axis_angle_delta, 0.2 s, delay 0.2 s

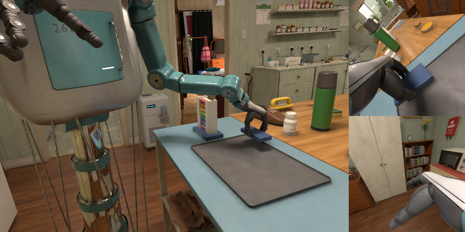R 412 -147 430, 64 29 -71, 42 -91 0, 96, tips 15 -12 123, 21 106 124, 4 106 125. L 326 539 66, 1 2 -100, -40 -92 -2, 47, tips 15 -16 125, 21 -78 125, 4 -79 125. Base. Camera 720 -245 416, -71 64 -30, 68 73 -7

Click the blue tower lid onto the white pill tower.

right position: 0.0 0.0 0.0
left position: -8.8 2.4 10.5; rotation: -0.28 0.93 -0.24 0.1; gripper: 3.3; thumb: 0.3 -3.5 -0.9; index: -0.1 2.3 -0.5; middle: 0.0 1.2 -0.3
base: 0.0 0.0 0.0
